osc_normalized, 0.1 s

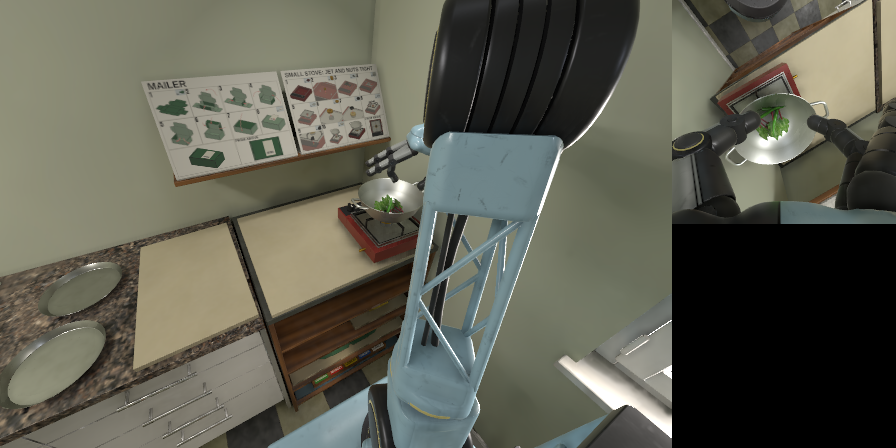R 522 -329 345, 13 22 -97, 48 84 26, 60, tips 0 -43 166, 30 125 157, 0 41 169, -30 124 157. Camera 17 165 725, 70 -35 -63, -45 -89 0

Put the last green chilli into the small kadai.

done
